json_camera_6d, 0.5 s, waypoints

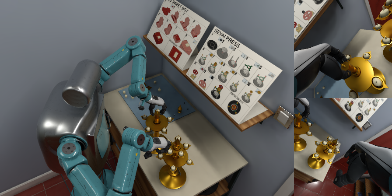R 45 243 1069, 1 71 71, 92 -28 27, 31, tips 16 15 107, 16 78 107, 6 43 74. L 57 84 1388, 1 70 71, -97 19 -18, 32, tips 15 -23 124, 24 -70 125, 7 -70 125. Base. Camera 1347, -1 -71 -71
{"right": {"position": [0.045, 0.243, 1.069], "rotation": [-0.393, -0.647, 0.654, 0.920, -0.282, 0.273], "gripper": 0.031, "thumb": [0.016, 0.015, 0.107], "index": [0.016, 0.078, 0.107], "middle": [0.006, 0.043, 0.074]}, "left": {"position": [0.057, 0.084, 1.388], "rotation": [0.261, 0.683, -0.682, -0.965, 0.192, -0.177], "gripper": 0.032, "thumb": [0.015, -0.023, 0.124], "index": [0.024, -0.070, 0.125], "middle": [0.007, -0.070, 0.125]}, "base": [0.000, 0.000, 0.000]}

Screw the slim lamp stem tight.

{"right": {"position": [0.045, 0.243, 1.069], "rotation": [-0.393, -0.647, 0.653, 0.920, -0.282, 0.273], "gripper": 0.030, "thumb": [0.016, 0.015, 0.107], "index": [0.016, 0.078, 0.107], "middle": [0.006, 0.043, 0.074]}, "left": {"position": [0.057, 0.085, 1.388], "rotation": [-0.118, 0.705, -0.699, -0.993, -0.081, 0.085], "gripper": 0.012, "thumb": [0.016, -0.031, 0.123], "index": [0.024, -0.065, 0.125], "middle": [0.007, -0.065, 0.125]}, "base": [0.000, 0.000, 0.000]}
